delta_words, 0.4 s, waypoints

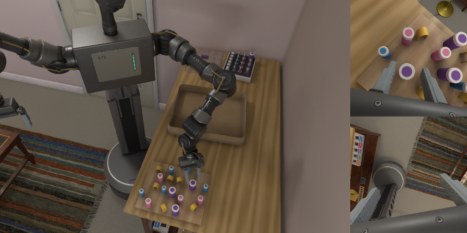R -590 722 576, 0 100 0, -96 0 -29, 110. L 91 1098 565, 12 86 -49, -97 0 -24, 45. Base. Camera 1194, 0 75 66, 100 -1 0

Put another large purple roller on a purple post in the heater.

R right 0 L down 39 tipaway 0 B500500500
